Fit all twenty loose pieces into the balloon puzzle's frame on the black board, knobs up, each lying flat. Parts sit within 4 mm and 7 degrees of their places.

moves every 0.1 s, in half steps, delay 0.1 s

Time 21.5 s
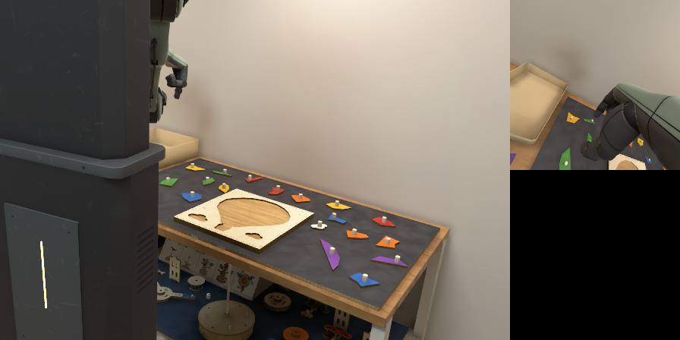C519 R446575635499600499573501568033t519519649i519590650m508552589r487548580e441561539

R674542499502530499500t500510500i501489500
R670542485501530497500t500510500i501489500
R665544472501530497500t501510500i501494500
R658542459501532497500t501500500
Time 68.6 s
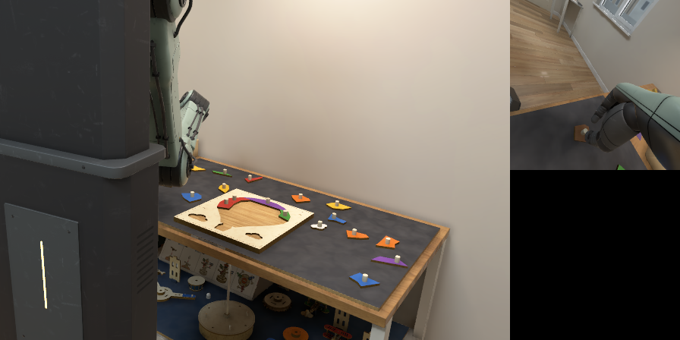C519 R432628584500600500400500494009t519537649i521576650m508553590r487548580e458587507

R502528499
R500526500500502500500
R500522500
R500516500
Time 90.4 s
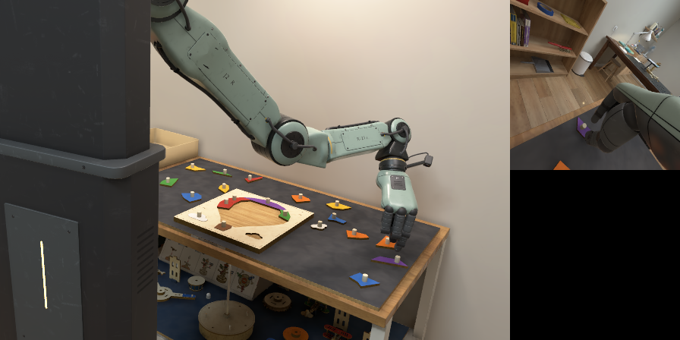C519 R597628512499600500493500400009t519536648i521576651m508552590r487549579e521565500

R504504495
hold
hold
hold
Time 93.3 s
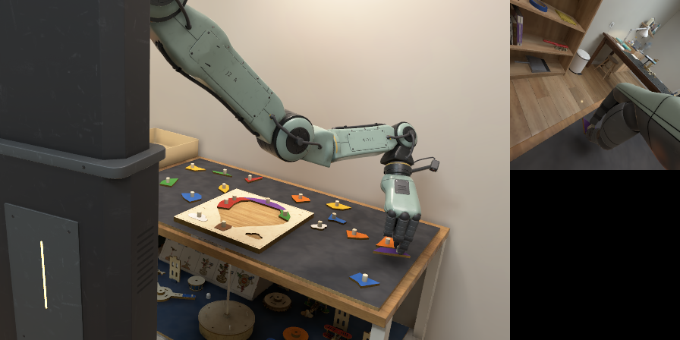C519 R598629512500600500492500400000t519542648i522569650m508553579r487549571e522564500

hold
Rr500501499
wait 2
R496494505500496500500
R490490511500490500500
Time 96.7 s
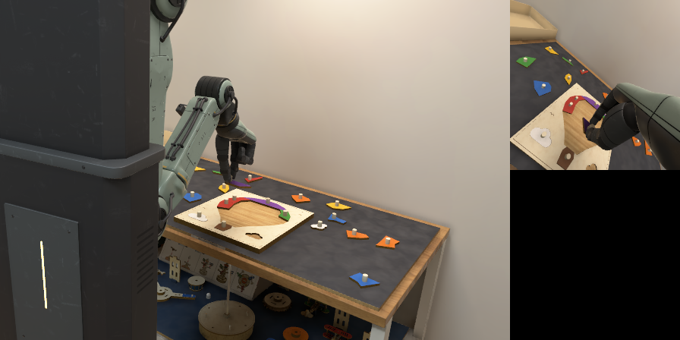C519 R492605548501600500546500589000t520542648i522569650m508554578r487551569e453597455

R498500501501500502500
hold
R500500500
hold
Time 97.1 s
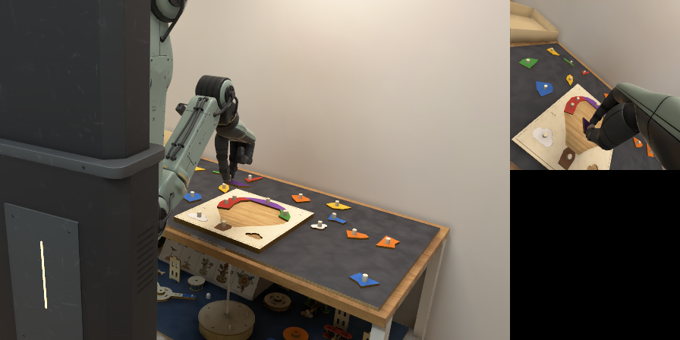C519 R492605548500600500546500589000t520542648i522569650m508554578r487551569e453597455

R500510500e500508500
R500524500e500524500
R500538500e500538500
R500548500e498542497
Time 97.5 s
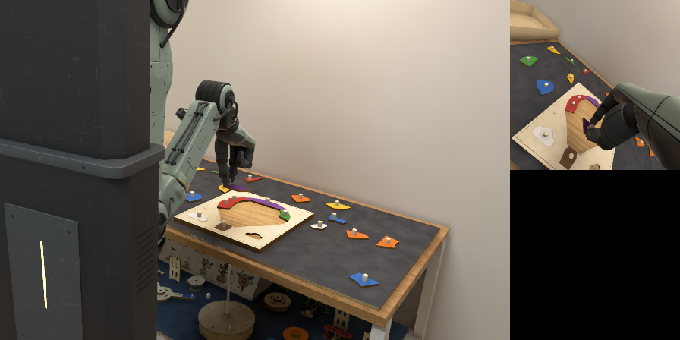C519 R492610548500600500546500589000t520542648i522569650m508554578r487551569e453602455

R500552500e496542493
R500548500e498540497
R500542500e500540500
R500538500e500540500
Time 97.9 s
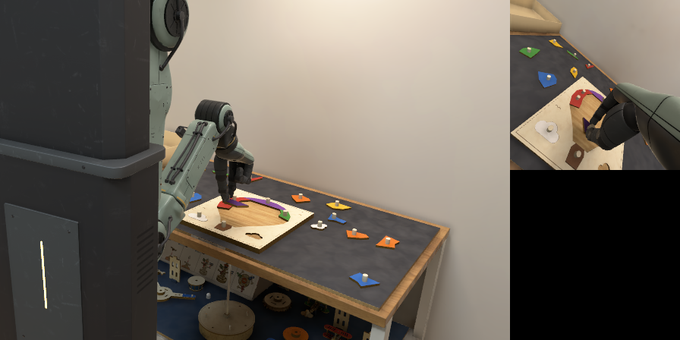C519 R492621548500600500546500589000t520542648i522569650m508554578r487551569e453611454

R500536500e501540502
R500532500e503540505
R500520500e505534509
hold
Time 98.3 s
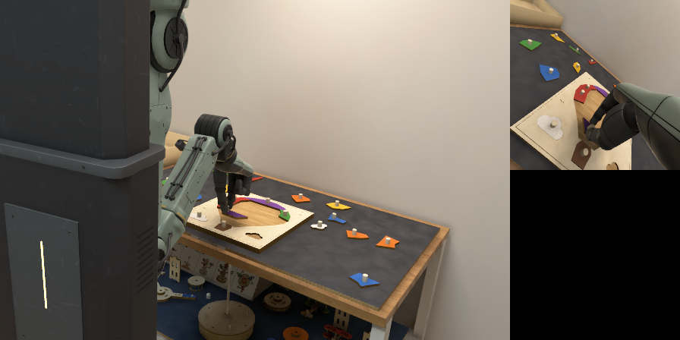C519 R492628548500600500546500589000t520542648i522569650m508554578r487551569e453619455

hold
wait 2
R500500500
hold
hold
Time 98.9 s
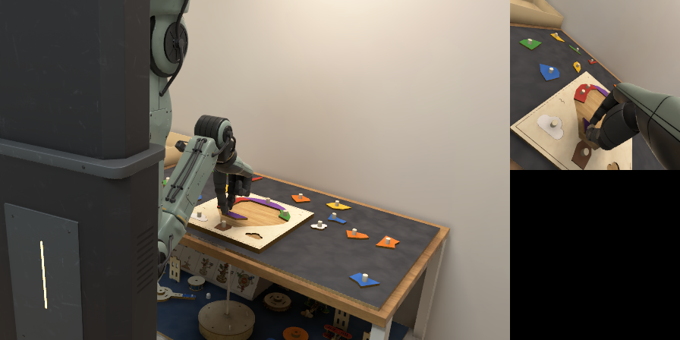C519 R492627548500600500546500589000t520542648i522569650m508554578r487551569e453619455

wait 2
R500508496503496498500
R500514493507494496500
R501518495505496497500
R501518497
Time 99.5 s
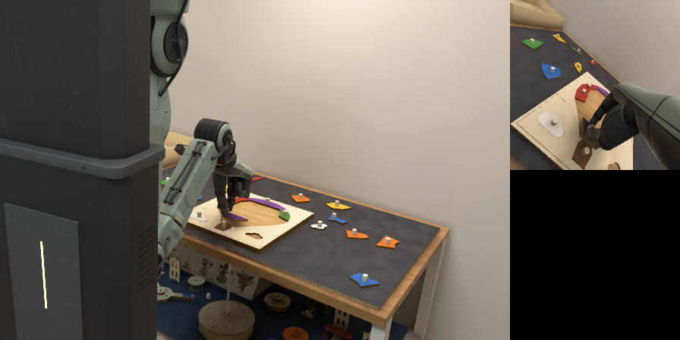C519 R492629548502600503543497590000t520542648i522569650m508554578r487551569e451619451

R500518500
R500514500
R496508493
R494504490502500499500
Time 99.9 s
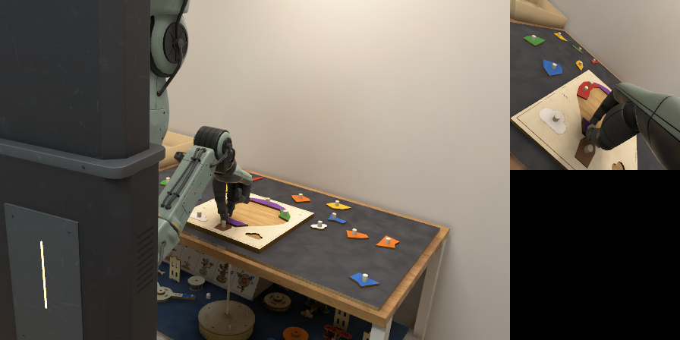C519 R492633547502600503543496590000t520542648i522569650m508554578r487551569e450619448

R496504493
R499504498t500505499
hold
hold
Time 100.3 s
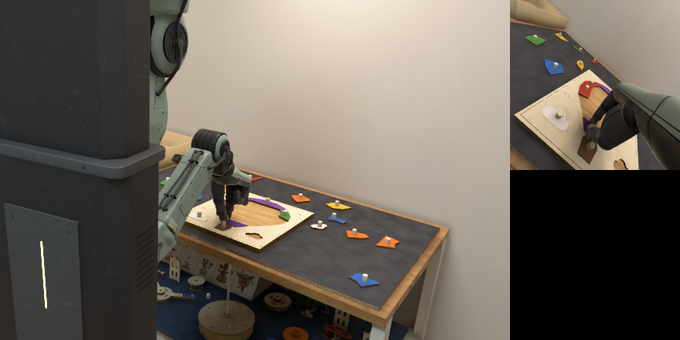C519 R492633547502600504543495590000t520543648i522570650m508554578r487551569e449618447

hold
hold
hold
Rt500502500i500496499
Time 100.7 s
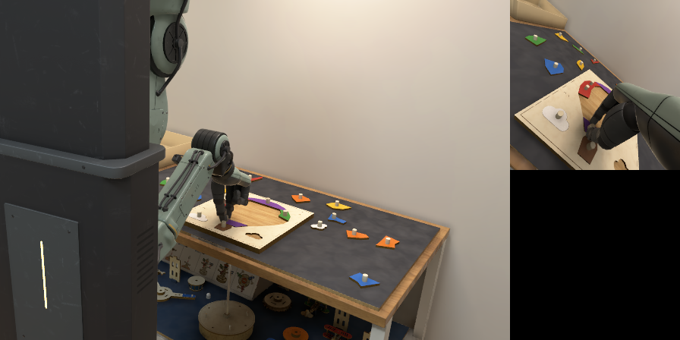C519 R492633547502600504543495590000t520543648i522570650m508554578r487551569e449618447

Rt500501500i500500501
Rt500499500i500501500
hold
Rt500498500i500500499
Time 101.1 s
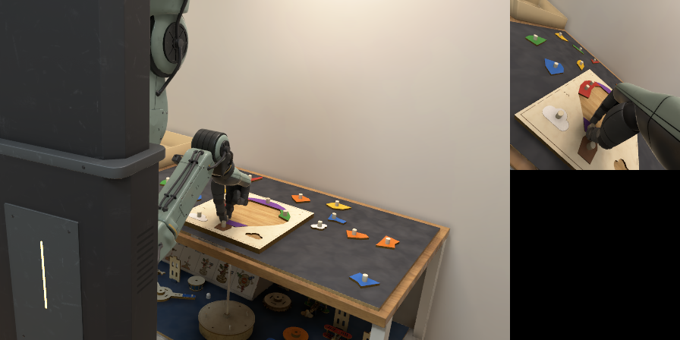C519 R492633546502600504543495590001t520543648i522571651m508554578r487551569e449618447

Rt500498500i500501500
Rt500495500i499504500
Rt500494500
hold
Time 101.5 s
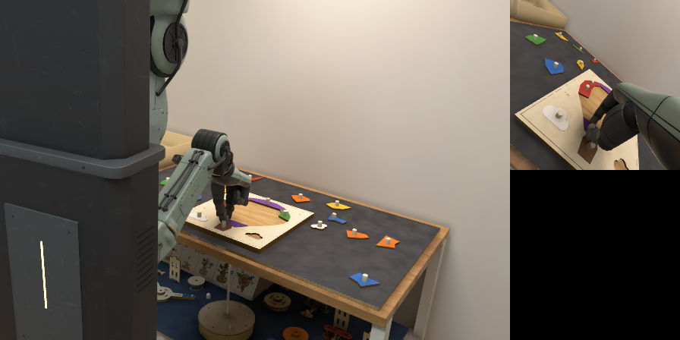C519 R492634546502600504543496590005t520540648i521574651m508554578r487551569e449618447

Rt500496500i500501500
R500498500
R500490500
R500480500
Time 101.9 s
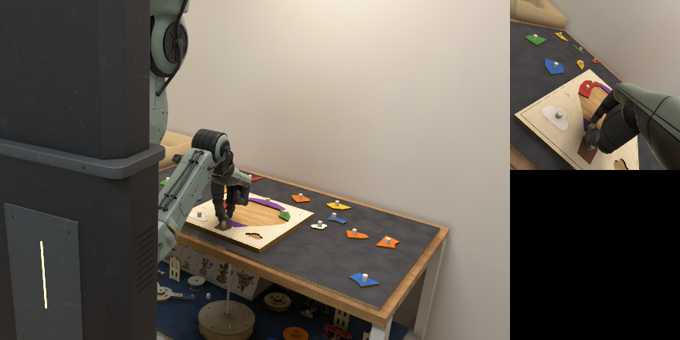C519 R492633547502600504543496590009t520537648i521575651m508554578r487551569e449618447

R500470500t500500501m500500501r500500501
R502466511500496500500t500502500m500500502r500499502
R505468527498490501500t500502500r500498506
R510476552498482501500m500497505r500499507
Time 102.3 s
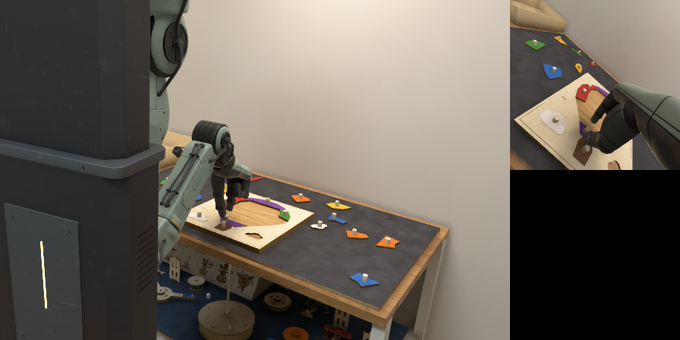C519 R492627548502600504541495591009t520536648i521575651m508553579r487550570e452619454

R516486581498472501500m500498506r500499507
R518494604497464499500m500500504r500500505
R520498616497460499500m500500503
R521500620500458500500m500500503
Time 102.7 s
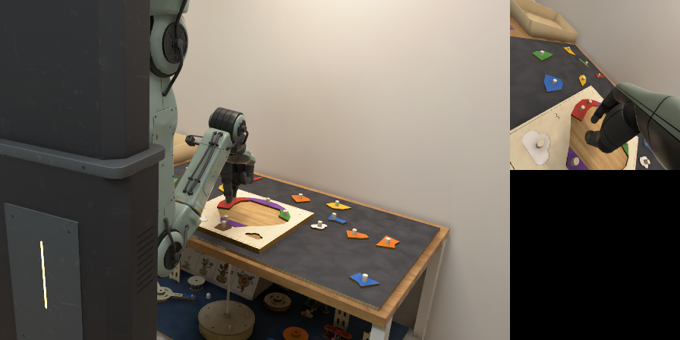C519 R495624567502600502519498598008t520537648i521575651m508552584r487549579e464618477

R522500622500458500500m500500503
R520498619500458500500m500500503
R520498612501460502500m499501502
R519500605503464501500m499501502
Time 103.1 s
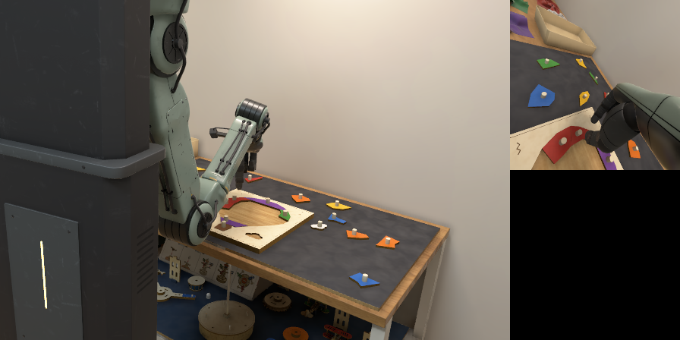C519 R499624594501600500487500599008t520537648i521575651m508552588r487549579e476610501

R518500596503468501500
R515500587502470499500
R514502582502472499500
R512504574503474501500
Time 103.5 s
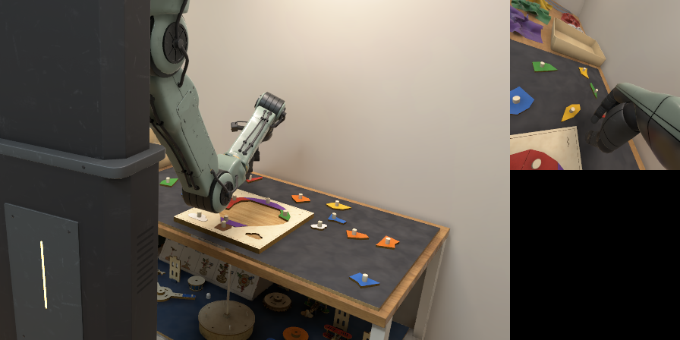C519 R502624614501600500463500593008t520537648i521575651m508553589r487549579e484598519

R510506564503478501500
R509508558502480499500
R509508558502480499500
R510510552500484500500
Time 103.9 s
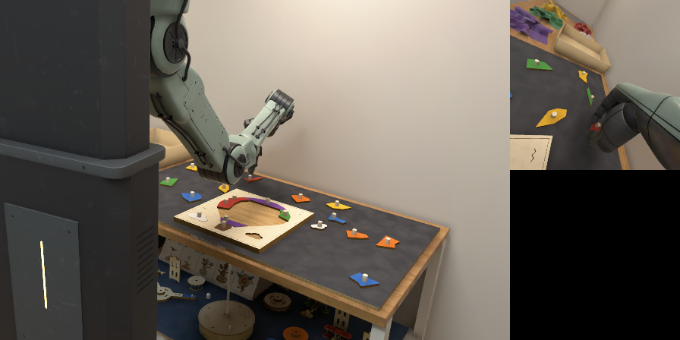C519 R504625629500600500447500585008t520537648i521575651m508553589r487549579e489585532

R509512546501486502500
R507512540503486501500
R505510527502490499500
R501510513502496499500
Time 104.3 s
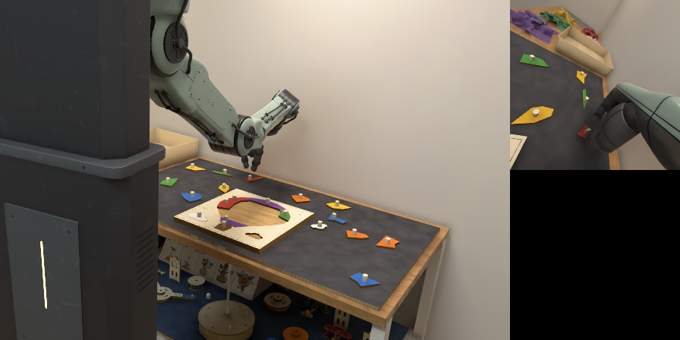C519 R506627638499600499437500578008t520537648i521575651m508553589r487549579e493572541

R500508504
hold
hold
hold
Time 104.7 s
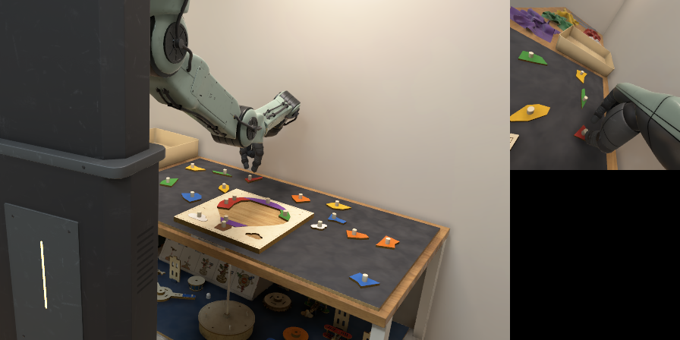C519 R506628640500600500437500577008t520537648i521575651m508553589r487549579e493571541

hold
R500512500
R500522500
R500526500
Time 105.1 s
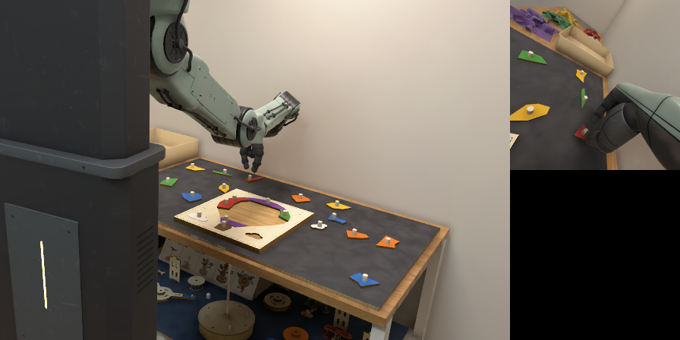C519 R506630639500600500437500577008t520537648i521575651m508553589r487549579e493571541

R501526502
R500522500
R500516500
hold
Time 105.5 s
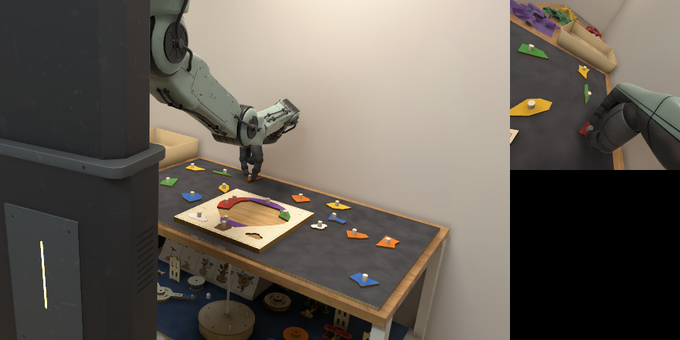C519 R506635640500600500437500577008t520537648i521575651m508553589r487549579e493570542

hold
hold
Ri500497500
Rt500503501i501494500
Ri500494500
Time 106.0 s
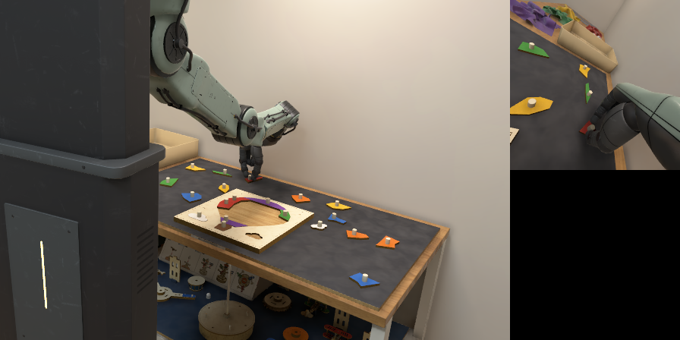C519 R506636640500600500437500577007t520537648i521574651m508553589r487549579e493571542

Rt500504500
Rt500502499i500498499
Rt499503500i500500499
Rt500501500i501497499
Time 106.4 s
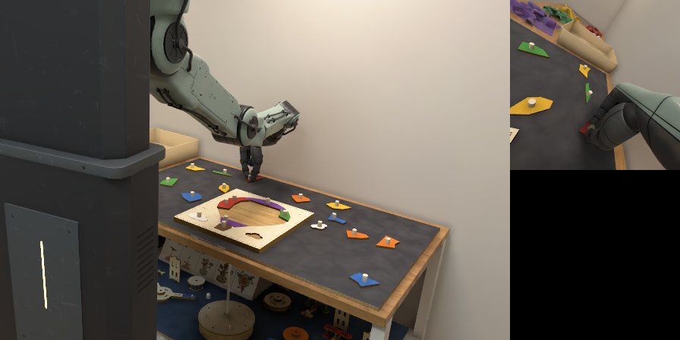C519 R506636640500600500437500577002t520540648i521569650m507553590r487549579e493571542

R500492500t500505499i501493499m500500498r500500499
R500484500t501506498i501492498m501500496r500500496
R500474500
R499468498t501507498i501493498m500500496r500500496
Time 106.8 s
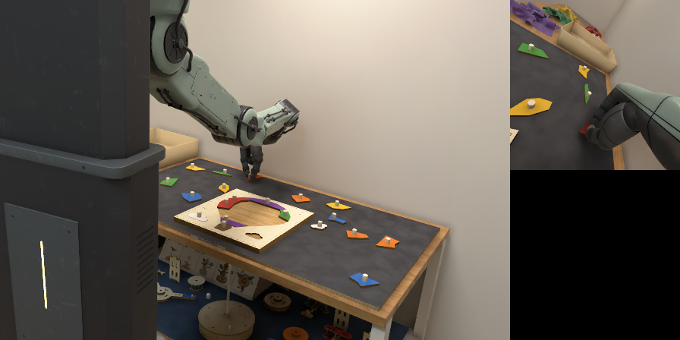C519 R506634640500600500437500577000t520541649i522567650m508553587r487549577e493571541

R500472500m500500496r500500497
R500482500m500500496r500500497
Rm500500496r500500497
hold
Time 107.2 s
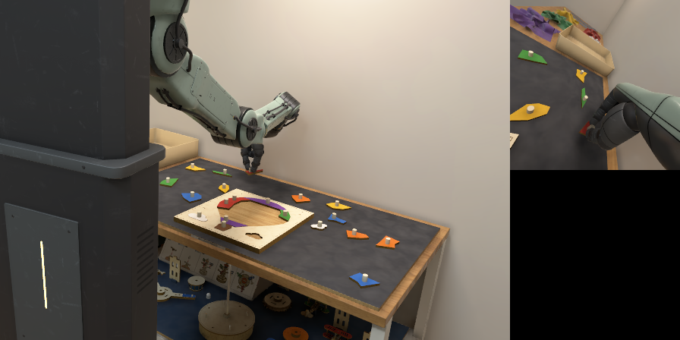C519 R506628640500600500437500577000t520541649i522567650m508553582r487549573e493571541

Rm500500497r500501497
hold
hold
R500494500m500501499r500501499
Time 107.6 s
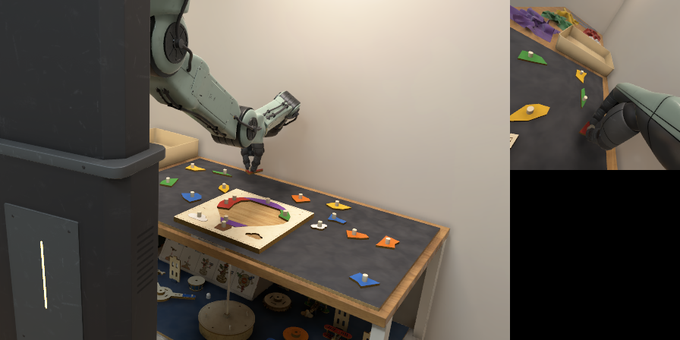C519 R506628640500600500437500577000t520541649i522567650m508553579r487550570e493571541

R500482500e500482500
R500466500e500464500
R500454500e500456500
R499450498e500460500
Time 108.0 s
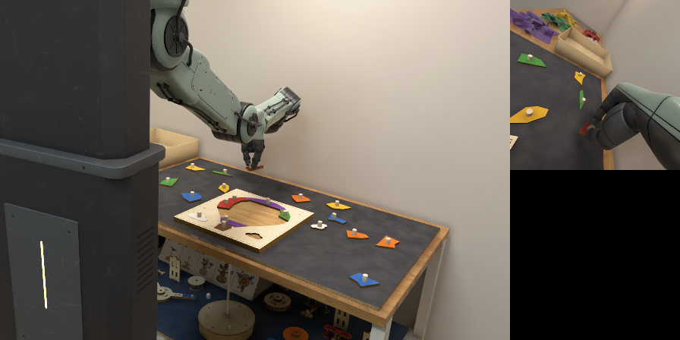C519 R506623640500600500437500577001t520541649i522567650m508554578r487551569e493565541

R500454500e500460500
R500464500e500460500
R500478500e500464500
hold
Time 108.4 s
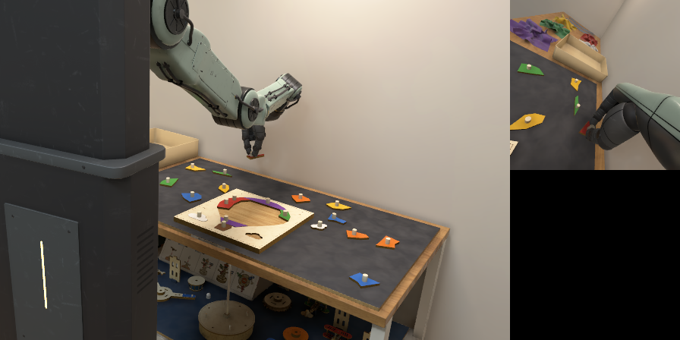C519 R506613640500600500437500577001t520541649i522567650m508554578r487551569e493556541

hold
hold
hold
hold
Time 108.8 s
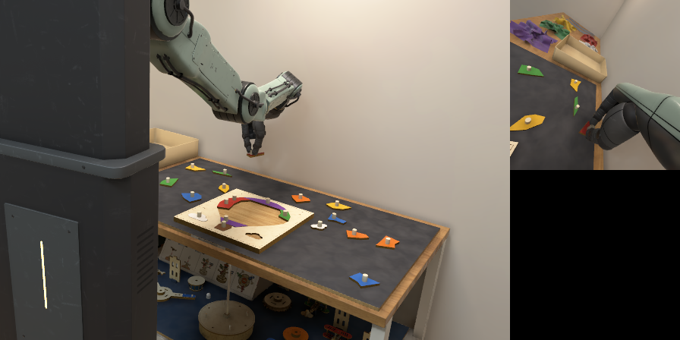C519 R506613640500600500437500577001t520541649i522567650m508554578r487551569e493556541

R500498496500502500500
R499500491500508500500
R498504480500516500500
R494506471500524500500
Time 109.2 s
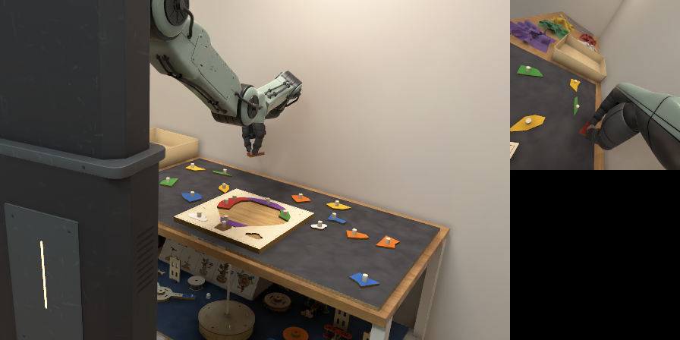C519 R506613638500600500440500580001t520541649i522567650m508554578r487551569e492562538

R492506463500530500500
R489508458500536500500
R488508453500538500500
R488508449498542501500
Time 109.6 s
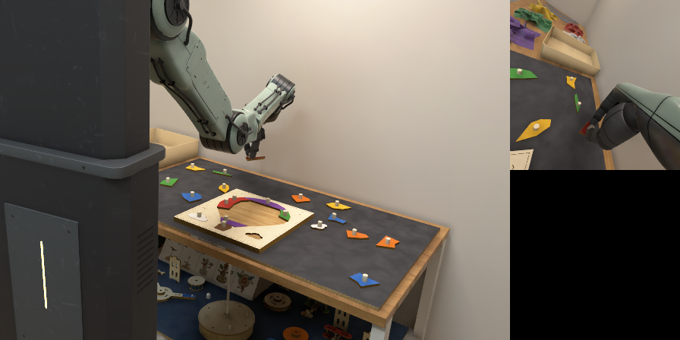C519 R504615630500600501462499592001t520541649i522567650m508554578r487551569e485578525

R487510443497548499500t502507498i501494498
R485512437497552499500
R484512430500558500500
R485512428500562500500
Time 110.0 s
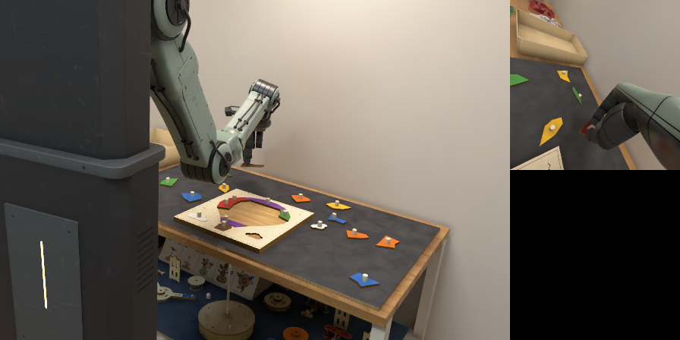C519 R502617616500600501498499600000t520541648i522568650m508554578r487551569e475591509

R484514426497562499500
R484514426497562499500
R484514426497562499500
R484512426497562499500
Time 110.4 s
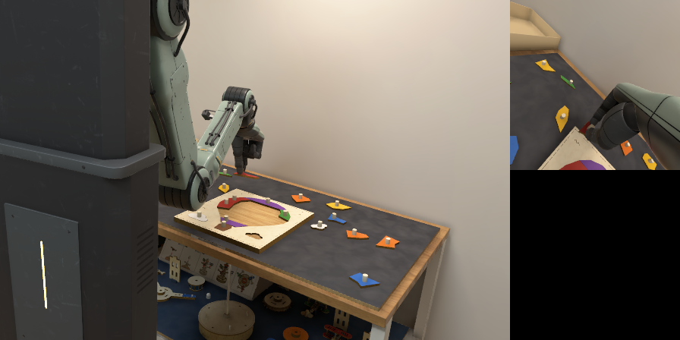C519 R499619600500600501545499589000t521541648i522568650m508554578r487551569e466599494

R485512428497564499500
R485514428497564499500
R484514426497562499500
R484516426497562499500
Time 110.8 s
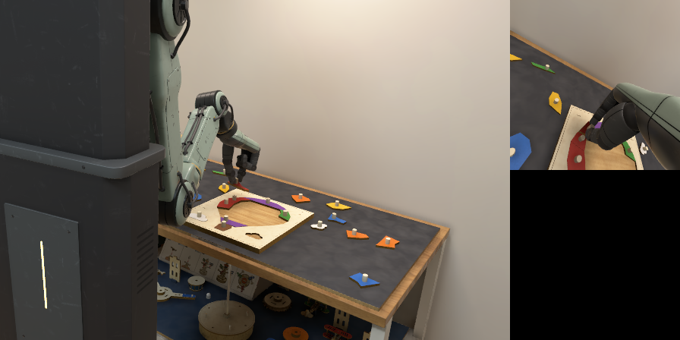C519 R495622583500600501581499558000t521541648i522568650m508554578r487551569e460602484

R486518429497560499500
R485518437496556500500
R488516449496544500500
R491514466496530500500
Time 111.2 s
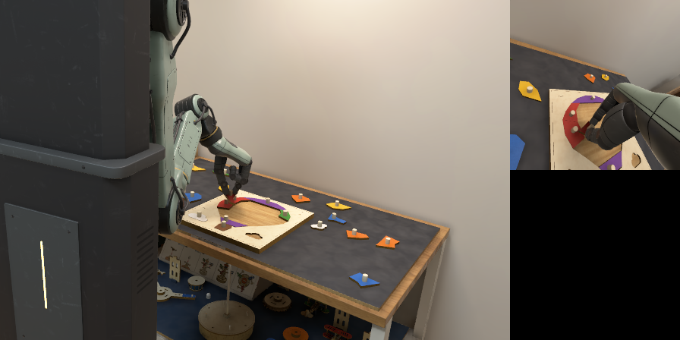C519 R492625568500600501598500518000t521541648i522568650m508554578r487551569e457603479

R496512481497518502500
R499512494497508499500
R499512498500502496500
R497514499500498493500
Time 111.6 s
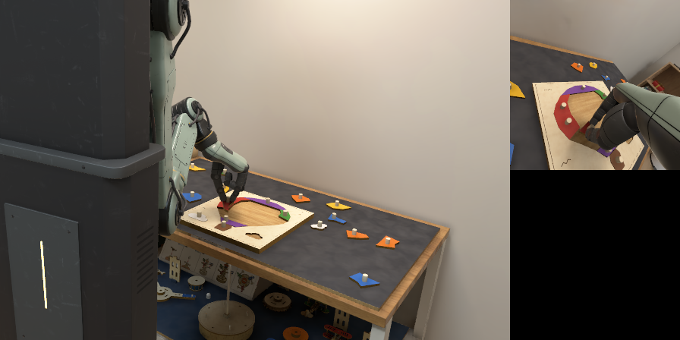C519 R492628565501600501600499507000t521541648i522568650m508554578r487551569e457603478

R497518499
R500518500
R501516502
R498514501
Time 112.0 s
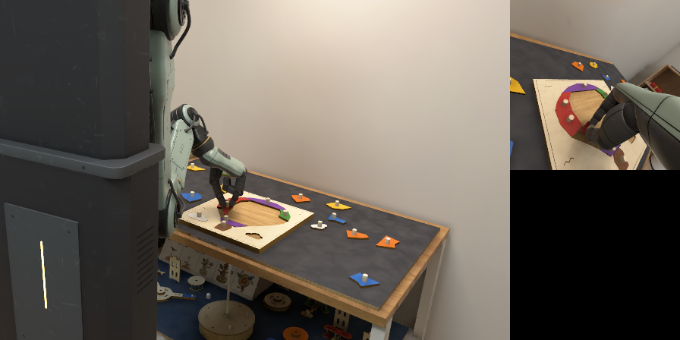C519 R492631565504600501600496508000t521541648i522568650m508554578r487551569e457604476

R489508504
R481504507
R482500506500502500500
R489500504
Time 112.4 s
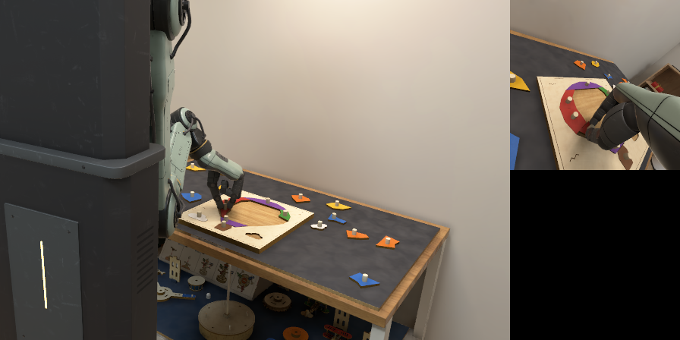C519 R489633566504600501600496507000t520541648i522568650m508554578r487551569e456604477

R496502505
hold
R500502500
hold
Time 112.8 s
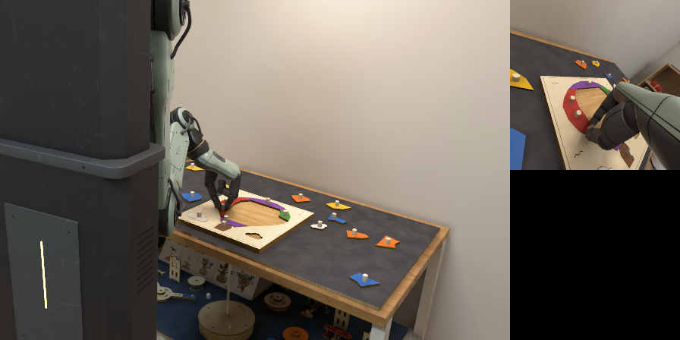C519 R488633566504600501600496507000t520542648i522568650m508554578r487551569e456604477

hold
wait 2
Rt501504499i501495499
Rt500501500i500499500
Rt500499500i500501500
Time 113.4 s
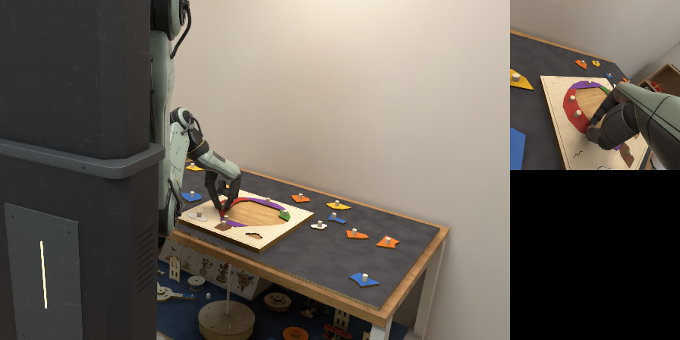C519 R488633566504600501600496507001t520541648i522568651m508554578r487551569e456604477

hold
Rt500499500
Ri500501500
Rt500496500i499503500
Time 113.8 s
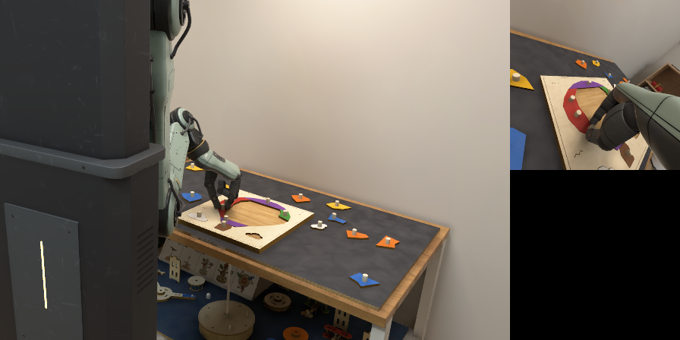C519 R488634566504600501600496507003t520540649i522570651m508554578r487551569e456604477

Rt500495500i499508499m500499503r500499504
Rt500496500i499506499m500498505r500499506
Rt500499500m500500504r500499507
R500498500t500501500m500498505r500499506
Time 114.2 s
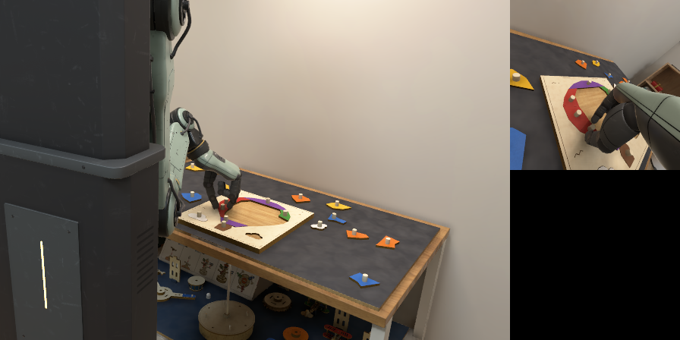C519 R488634566504600501600496507010t519536649i521576650m508553582r487549575e456604477

R500492500m500498505r500499505
R500484500i500499500m500499505
R500474500
R504468500500498500500m500501502
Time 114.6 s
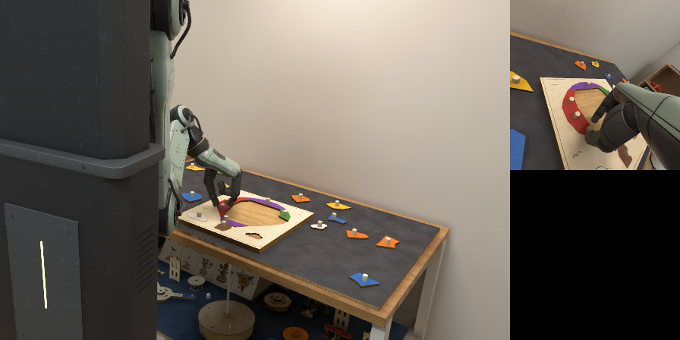C519 R488630566504600501600496507008t520537649i521576650m508551588r487548579e456603478

R516468504500490500500m500501502
R532472511498480501500
R558482519498466501500
R577492524498456501500
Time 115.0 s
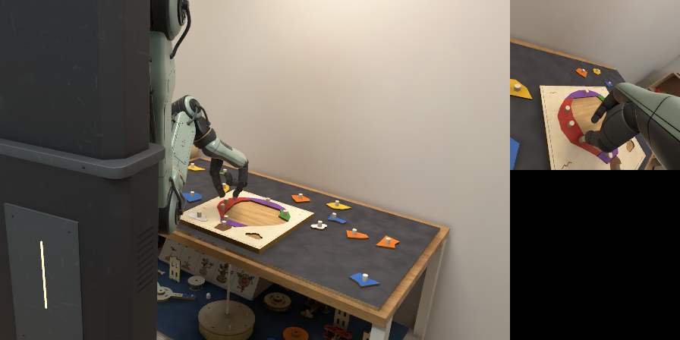C519 R495624569503600500597497522008t520537649i521576650m508552589r487548579e458603479

R591498527500448500500
R596498531500444500500
R596500531500444500500
R595500530502444499500
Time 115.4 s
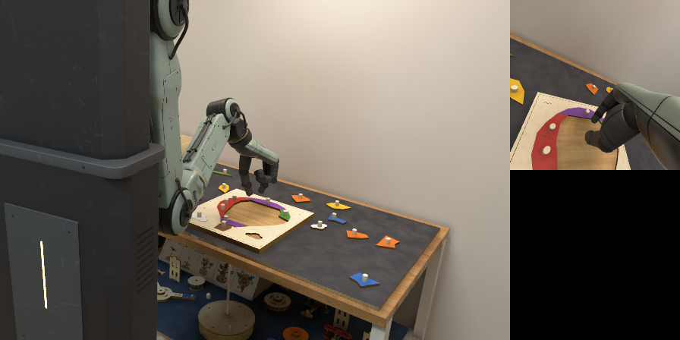C519 R516624576501600499580500560008t520537649i521576650m508552590r487548579e464603482

R595500530502444499500
R595500530502444499500
R596500529501444502500
R597500530501444502500
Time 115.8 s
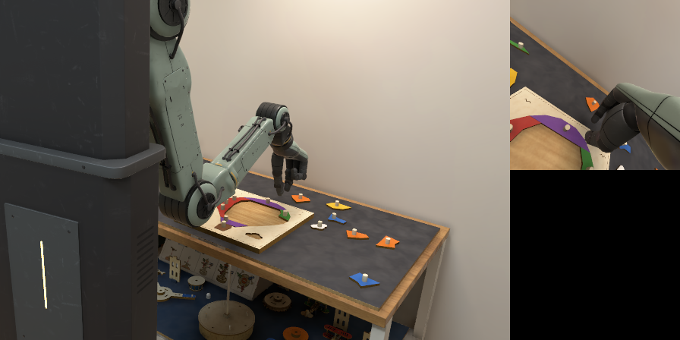C519 R536624582501600499548500588008t520537649i521576650m508552590r487548579e478599490

R595500530502446499500
R585500526502452499500
R577500524501456502500
R566502521501460502500
